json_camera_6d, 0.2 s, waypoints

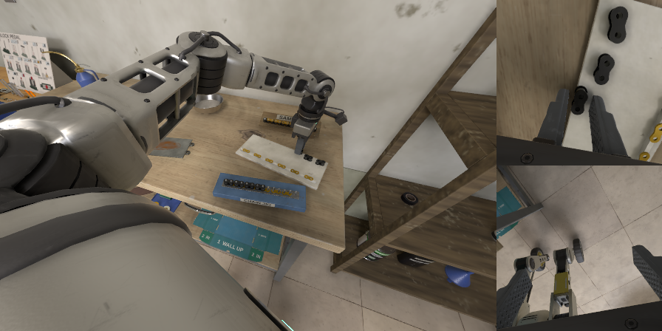R 426 125 147, 0 67 74, 78 46 -42, 110. L 176 -60 595, 0 67 74, -53 63 -57, 24. Base. Head 39 48. Camera 428, 0 -67 -74
{"right": {"position": [0.426, 0.125, 0.147], "rotation": [0.625, -0.577, 0.525, 0.781, 0.462, -0.421], "gripper": 0.110}, "left": {"position": [0.176, -0.060, 0.595], "rotation": [0.849, 0.391, -0.356, -0.529, 0.627, -0.571], "gripper": 0.024}, "base": [0.000, 0.000, 0.000], "head": [0.674, 0.832]}

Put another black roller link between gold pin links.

{"right": {"position": [0.426, 0.125, 0.147], "rotation": [0.625, -0.577, 0.525, 0.781, 0.462, -0.421], "gripper": 0.110}, "left": {"position": [0.176, -0.056, 0.599], "rotation": [0.849, 0.391, -0.356, -0.529, 0.628, -0.571], "gripper": 0.024}, "base": [0.000, 0.000, 0.000], "head": [0.674, 0.832]}
